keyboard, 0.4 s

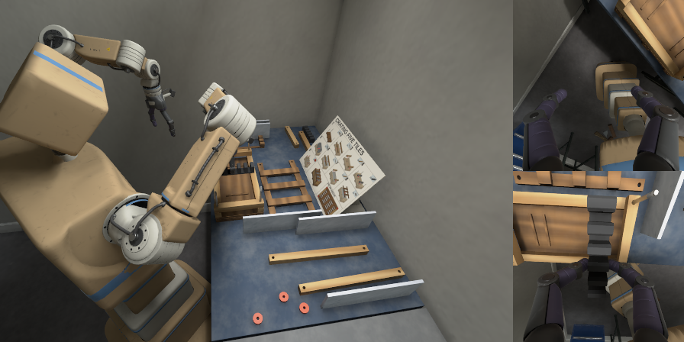R -83 608 679, 0 100 0, 17 0 -99, 23, tips 0 -21 145, 0 19 146. L -371 529 830, 0 100 0, 80 0 -60, 100, tips 0 59 146, 0 -58 147. Base. Camera 821, 1 68 74, 100 -2 0

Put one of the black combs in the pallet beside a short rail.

R> d1 f16 s1 x15
